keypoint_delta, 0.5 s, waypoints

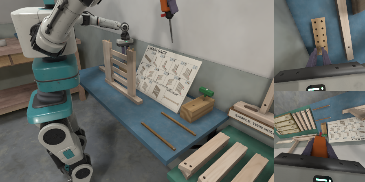R 119 44 667, 43 90 3, -26 8 96, 42. L -94 473 1392, -1 100 -1, -88 -1 -47, 20. Base. Camera 563, 0 49 87, 100 -1 0

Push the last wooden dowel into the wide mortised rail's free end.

R499499500498501510503499490 L501531500501500501501500501
